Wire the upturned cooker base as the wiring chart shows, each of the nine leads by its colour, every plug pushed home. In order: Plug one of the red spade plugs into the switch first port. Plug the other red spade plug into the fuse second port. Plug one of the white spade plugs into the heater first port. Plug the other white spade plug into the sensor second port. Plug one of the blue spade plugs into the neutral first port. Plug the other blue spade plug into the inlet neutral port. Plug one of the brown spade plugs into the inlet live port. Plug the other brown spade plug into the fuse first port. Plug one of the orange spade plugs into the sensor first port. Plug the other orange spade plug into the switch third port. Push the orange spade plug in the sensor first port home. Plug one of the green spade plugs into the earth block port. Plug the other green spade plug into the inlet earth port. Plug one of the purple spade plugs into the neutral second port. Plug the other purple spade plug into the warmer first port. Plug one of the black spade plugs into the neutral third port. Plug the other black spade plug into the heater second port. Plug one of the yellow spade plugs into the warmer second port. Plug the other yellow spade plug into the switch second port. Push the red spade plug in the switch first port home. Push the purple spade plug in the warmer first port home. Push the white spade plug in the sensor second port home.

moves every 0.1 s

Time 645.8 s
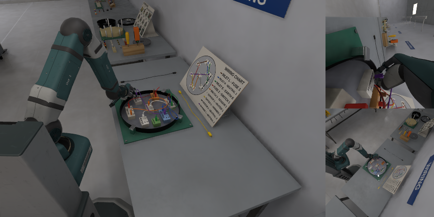C540 R463676491559575530477480595000t513540623i521559626m507545563e430558419

Rt505517493
hold
Ri499479491
hold
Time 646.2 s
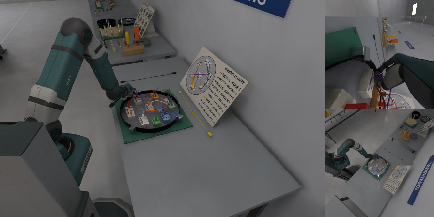C540 R463676491559575530477480595000t512539623i522559626m507545563e430558419

hold
hold
R499506498t503514495i496481492
R500503499497500501500t501505498i497495498
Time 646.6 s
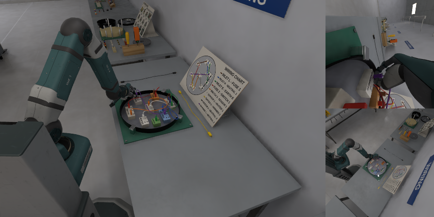C540 R464676491559575530477480595000t513539623i523559626m507545563e430558418

R499502500t500499500i500501500
R500501500497499500500t501497500i502503500
R499498502493496497500
R498495504488493495500
